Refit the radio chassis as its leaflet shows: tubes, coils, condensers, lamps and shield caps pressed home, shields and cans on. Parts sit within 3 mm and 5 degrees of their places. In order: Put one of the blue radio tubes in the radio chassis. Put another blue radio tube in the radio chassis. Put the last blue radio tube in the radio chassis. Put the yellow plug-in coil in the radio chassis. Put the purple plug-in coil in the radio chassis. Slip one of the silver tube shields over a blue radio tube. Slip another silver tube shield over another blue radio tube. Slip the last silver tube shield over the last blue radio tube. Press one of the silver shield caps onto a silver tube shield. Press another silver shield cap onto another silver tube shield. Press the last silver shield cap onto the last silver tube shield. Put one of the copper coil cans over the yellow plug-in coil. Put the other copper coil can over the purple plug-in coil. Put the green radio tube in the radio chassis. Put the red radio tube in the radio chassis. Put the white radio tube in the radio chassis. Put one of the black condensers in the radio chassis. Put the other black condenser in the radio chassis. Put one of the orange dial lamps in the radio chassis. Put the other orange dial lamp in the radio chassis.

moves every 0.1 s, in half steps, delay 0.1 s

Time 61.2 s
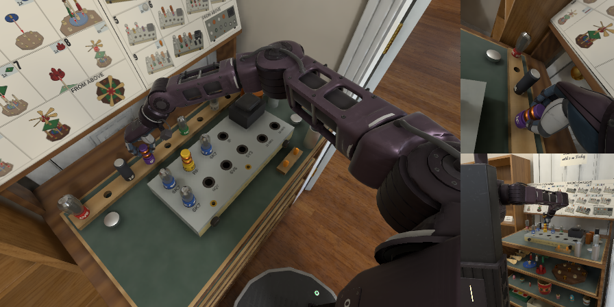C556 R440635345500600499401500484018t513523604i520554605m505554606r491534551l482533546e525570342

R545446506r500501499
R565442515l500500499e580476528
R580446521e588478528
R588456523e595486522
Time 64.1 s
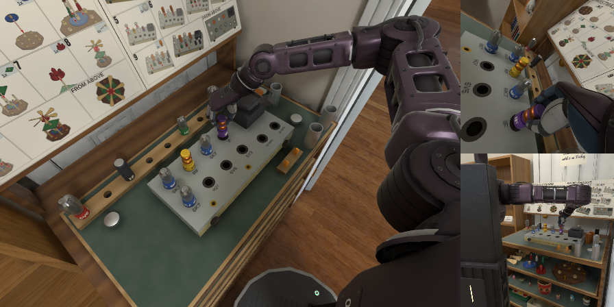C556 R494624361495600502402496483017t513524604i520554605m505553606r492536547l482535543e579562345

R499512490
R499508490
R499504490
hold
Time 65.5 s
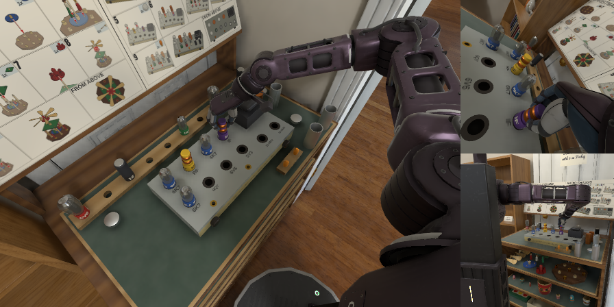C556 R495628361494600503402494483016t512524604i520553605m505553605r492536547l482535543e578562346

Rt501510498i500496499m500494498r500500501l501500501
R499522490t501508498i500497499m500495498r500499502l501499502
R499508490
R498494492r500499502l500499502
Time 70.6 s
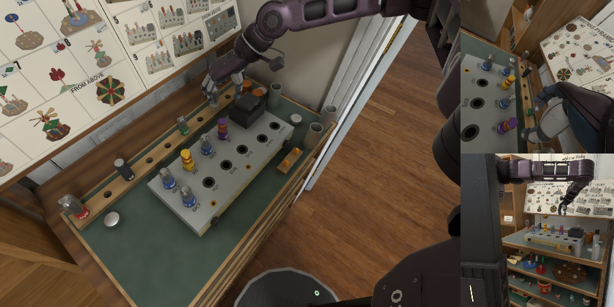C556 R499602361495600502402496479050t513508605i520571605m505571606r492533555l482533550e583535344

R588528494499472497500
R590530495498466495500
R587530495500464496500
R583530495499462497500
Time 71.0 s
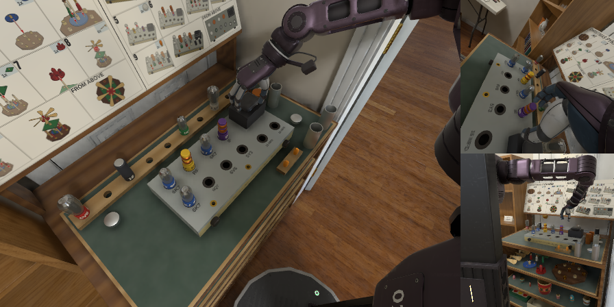C556 R517608361496600501409497459050t513508605i520571605m505571606r492533555l482533550e592535340

R581530494499464497500
R578528495500462496500
R581528494500462496500
R581530494498464495500
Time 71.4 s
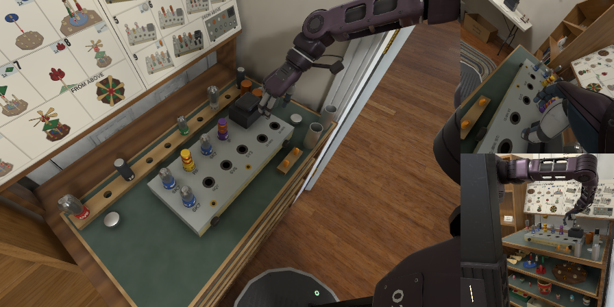C556 R534613361497600500422498437050t513508605i520571605m505571606r492533555l482533550e596535338

R585534494498464495500
R590536495500464496500e488530505
R584534493500470496500
R576532491497476496500
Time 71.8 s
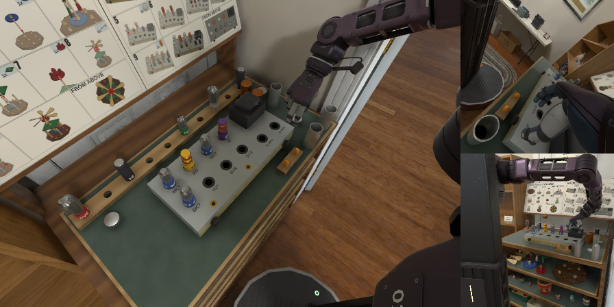C556 R552620361498600500440499420050t513508605i520571605m505571606r492533555l482533550e599538336

R558526491497484496500
R535518490499490497500
R517510489
R505502487
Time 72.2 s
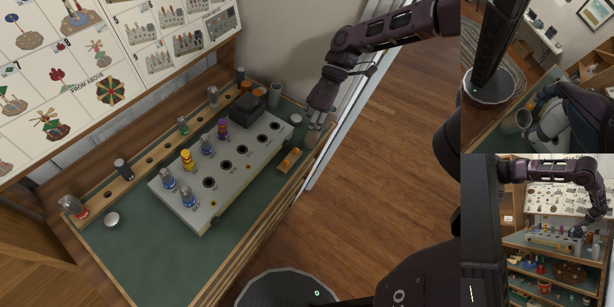C556 R563625362499600499449499414050t513508605i520571605m505571606r492533555l482533550e599538336

hold
hold
R498500487
R498514487
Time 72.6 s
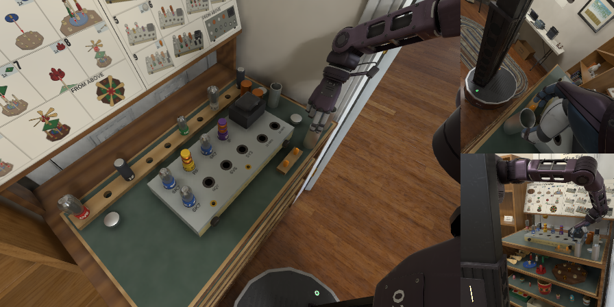C556 R563625362500600500449499414050t513508605i520571605m505571606r492533555l482533550e600538336

R497536485
R497544485498500499500e427516542
R499540486e410504548
R501526487e416502541
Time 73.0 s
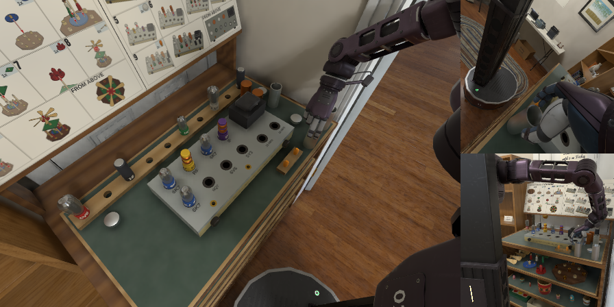C556 R563634361500600499449499414050t513508605i520571605m505571606r492533555l482533550e592539340

R500510484
hold
hold
hold
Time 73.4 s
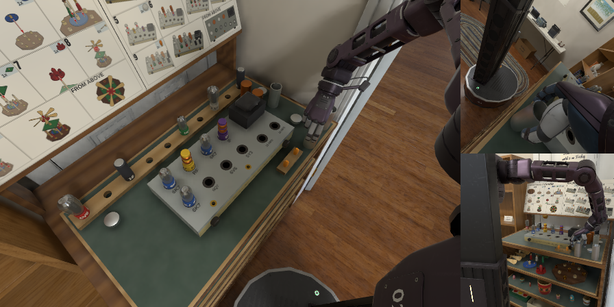C556 R563636362499600500449499414050t513508605i520571605m505571606r492533555l482533550e589538342

hold
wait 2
R499492481
hold
hold
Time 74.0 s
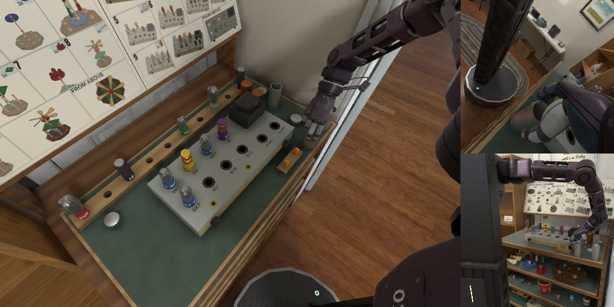C556 R563636361499600500449499414050t513508605i520571605m505571606r492533555l482533550e589538342

hold
Rt500505500i500495500m500495500
hold
R501494482i500495500m500495500
Rt500504500i500495500m500494500
Rt500504500i500495500m500495500
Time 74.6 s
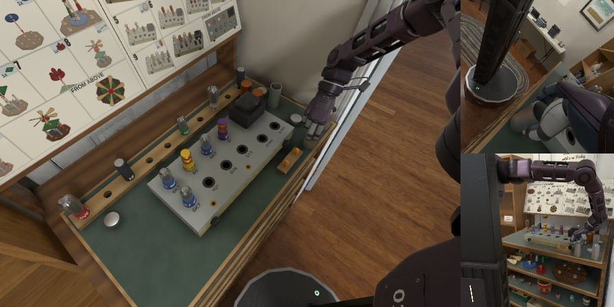C556 R563636361499600500449499414040t513513605i520565605m505566606r492533555l482533550e588538342

Rt500504500i500495500m500494500
Rt500504500i500495500m500494500
Rt500503499i499498499m500498499
Rt500509498i499497499m500497498r500501499l500500499
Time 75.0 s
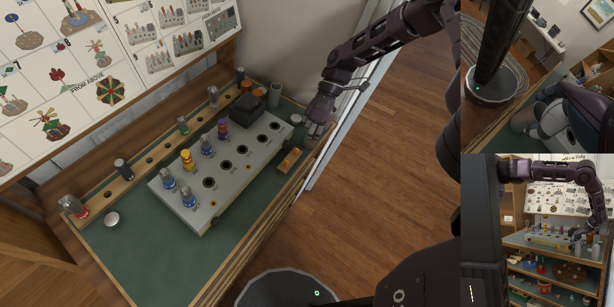C556 R563636361499600500449499414034t513514605i520560606m505560606r492533555l482533550e588538342

Rt501515497i499495499m500495498r500500497l501500498
Rt501516497i499493499m500493498
Ri499492499m500492498r500500498l501500498
R499492481r500500498l500500498
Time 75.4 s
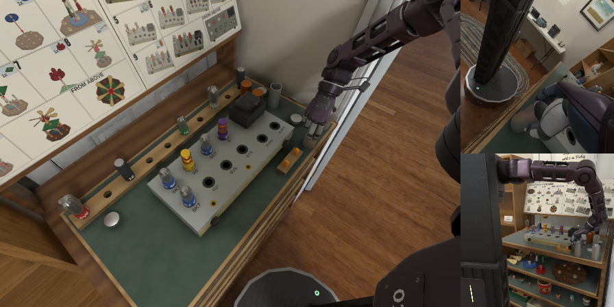C556 R563636361499600500449499414032t513517604i520560605m505561605r492534553l483533548e588538342

Rr500500498l500500498
R496486482t501515497r500500498l500500498
R490474481496502498500
R475458475496506498500r500500498l500500498
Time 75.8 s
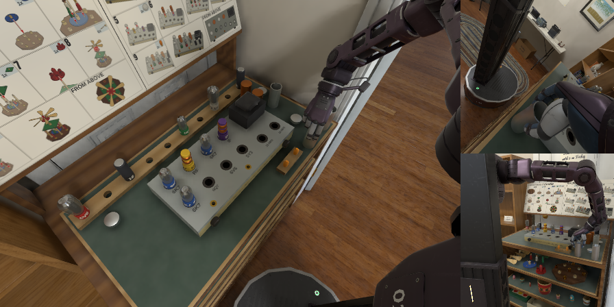C556 R562635361499600500449499414032t513516604i520560606m505561605r492533550l483533546e590538341

R457446467499510497500
R435442460499514497500
R419448456498518499500r499501499l500501499
R405456452498522499500
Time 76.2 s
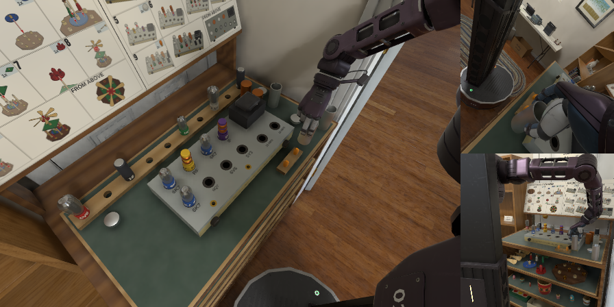C556 R553625357500600500443500418032t513516604i520560606m505561605r492533549l482533544e595533338

R401468452498524499500
R397472450498526499500
R399476451500528500500r500501499l500501499
R399474451501528498500
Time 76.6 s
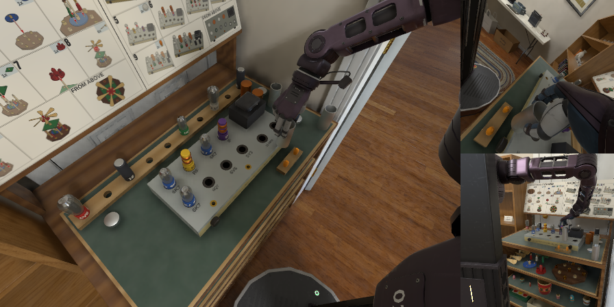C556 R533618348500600499430500429032t513516604i520560606m505561605r491534548l482534544e592532340

R396472452501530498500
R398472453500530500500
R396472452498530499500
R395472449497532496500
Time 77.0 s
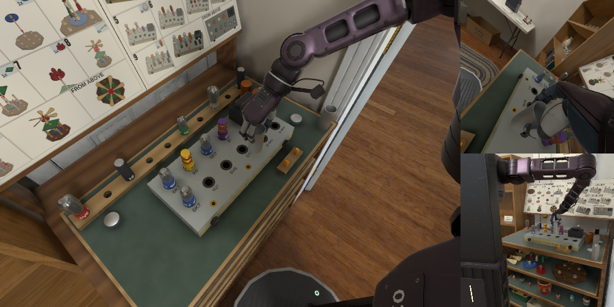C556 R512613339500600500417499445032t513516604i520560606m505561605r492535547l482535543e583534344

R394472448497532496500
R395476447499532497500
R395480449501528498500
R397484450500526500500
